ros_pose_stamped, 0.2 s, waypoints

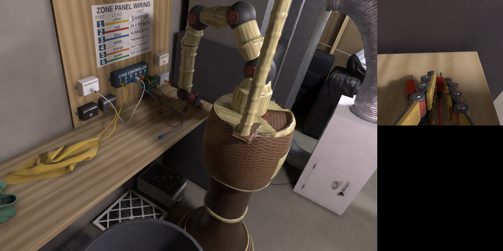R 430 -305 889, 1 -80 -60, -100 -1 -1, 13. Base. Camera -228 1006 1738, 39 -72 -58, -83 -55 12
pose: {position: {x: 0.4302, y: -0.3050, z: 0.8890}, orientation: {x: 0.633, y: -0.632, z: 0.320, w: 0.311}}
gripper: {position: 0.0128}
base: {forward: 0.0000, left: 0.0000, turn_left: 0.000}

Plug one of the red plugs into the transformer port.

pose: {position: {x: 0.4276, y: -0.3047, z: 0.8865}, orientation: {x: 0.635, y: -0.631, z: 0.316, w: 0.314}}
gripper: {position: 0.0000}
